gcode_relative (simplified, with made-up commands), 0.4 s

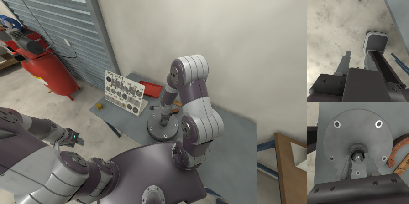R 321 -175 166, 0 0 -100, 97 -24 0, 36. L 266 362 235, 1 0 -100, -6 -100 0, 40. Base. Camera 13 -17 842, 57 -15 -81, -25 -97 0

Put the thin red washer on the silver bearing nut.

T1 G91 G1 X6.2 Y-23.6 Z36.0 A0.0 B-0.1 C-2.1 S36.0
T2 G91 G1 X-0.5 Y0.4 Z0.0
